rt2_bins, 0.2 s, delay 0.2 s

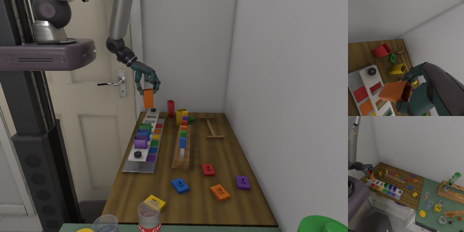R 366 97 182, 13 -35 -93, 93 36 0, 41, tips 15 17 124, 24 73 125, 7 73 125, -10 43 56, -22 42 51. Camera 438 -843 493, 4 91 -42, 100 -4 1

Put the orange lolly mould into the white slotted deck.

0 129 122 115 128 126 108 186 128 128 128 128 128 128 128 128 128 128 128 128 128 128 128
